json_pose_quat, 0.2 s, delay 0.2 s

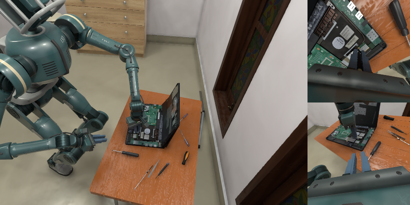R 388 -110 133, 54 70 -48, 79 -61 0, 14. L 501 62 56, 1 1 -100, -66 -75 -1, 9. Base. Camera 828 -630 1069, -23 67 -71, 93 37 5
{"right": {"position": [0.388, -0.110, 0.133], "rotation": [0.226, -0.771, -0.377, -0.460], "gripper": 0.014}, "left": {"position": [0.501, 0.062, 0.056], "rotation": [0.004, -0.935, 0.355, -0.004], "gripper": 0.009}, "base": [0.000, 0.000, 0.000]}

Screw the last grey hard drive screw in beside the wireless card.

{"left": {"position": [0.500, 0.063, 0.055], "rotation": [0.004, -0.933, 0.361, -0.003], "gripper": 0.000}, "base": [0.000, 0.000, -0.001]}
